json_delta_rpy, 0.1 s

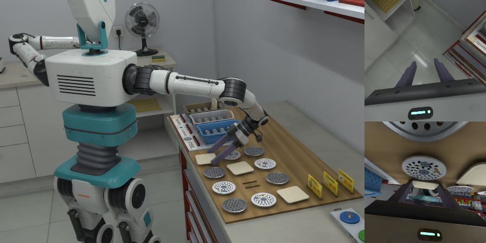R 237 -400 846, -42 66 -62, -85 -53 0, 85. L 489 290 1040, 42 0 -91, 0 -100 0, 60. Base. Camera -1221 -1027 1665, 82 43 -38, 44 -90 -7

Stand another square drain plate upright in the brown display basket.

{"right": {"position": {"x": -0.7, "y": -0.7, "z": 7.9}, "grip": 0.56}}
